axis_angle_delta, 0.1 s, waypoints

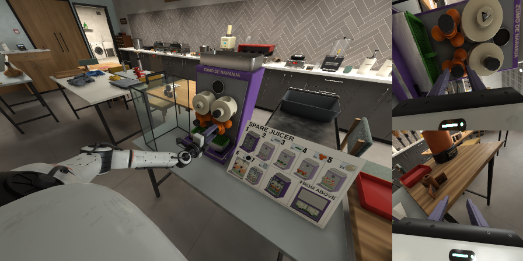R 403 -374 70, 69 -49 -53, -72 -55 -43, 56. L 661 366 181, 100 5 0, 0 -7 100, 52. Base. Head 40 36. Camera 137 56 622, 62 52 -59, 64 -77 0

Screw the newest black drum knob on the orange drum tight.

right position: 0.0 0.0 0.0; rotation: 0.14 -0.98 0.16 0.4
left position: 0.0 0.0 0.0; rotation: -1.00 -0.04 0.00 28.5
base: 0.0 0.0 0.0
head: -0.7 0.0
